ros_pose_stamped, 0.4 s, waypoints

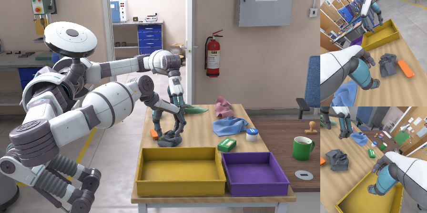R 616 -284 164, 0 0 -100, 94 33 0, 50, tips 21 23 153, 30 93 154, 6 94 154. L 656 16 142, 0 1 -100, -30 96 1, 55, tips 21 -21 153, 30 -96 154, 6 -96 155. Base. Camera 621 -1490 757, -3 93 -37, 100 2 -3
right_pose: {position: {x: 0.6156, y: -0.2840, z: 0.1637}, orientation: {x: 0.577, y: 0.817, z: -0.001, w: 0.002}}
right_gripper: {position: 0.0501}
right_thumb: {thumb_x: 0.0209, thumb_y: 0.0230, thumb_z: 0.1534}
right_index: {index_x: 0.0299, index_y: 0.0933, index_z: 0.1545}
right_middle: {middle_x: 0.0057, middle_y: 0.0935, middle_z: 0.1543}
left_pose: {position: {x: 0.6557, y: 0.0157, z: 0.1416}, orientation: {x: -0.149, y: 0.989, z: 0.004, w: 0.001}}
left_gripper: {position: 0.0548}
left_thumb: {thumb_x: 0.0211, thumb_y: -0.0206, thumb_z: 0.1529}
left_index: {index_x: 0.0297, index_y: -0.0957, index_z: 0.1543}
left_middle: {middle_x: 0.0057, middle_y: -0.0960, middle_z: 0.1546}
base: {forward: 0.0000, left: 0.0000, turn_left: 0.000}

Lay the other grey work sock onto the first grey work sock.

right_pose: {position: {x: 0.6155, y: -0.2842, z: 0.1640}, orientation: {x: 0.577, y: 0.817, z: 0.000, w: 0.002}}
right_gripper: {position: 0.0503}
right_thumb: {thumb_x: 0.0210, thumb_y: 0.0227, thumb_z: 0.1534}
right_index: {index_x: 0.0299, index_y: 0.0934, index_z: 0.1544}
right_middle: {middle_x: 0.0058, middle_y: 0.0936, middle_z: 0.1542}
left_pose: {position: {x: 0.6371, y: -0.0658, z: 0.0952}, orientation: {x: 0.020, y: 1.000, z: 0.003, w: 0.000}}
left_gripper: {position: 0.0551}
left_thumb: {thumb_x: 0.0212, thumb_y: -0.0203, thumb_z: 0.1530}
left_index: {index_x: 0.0297, index_y: -0.0958, index_z: 0.1542}
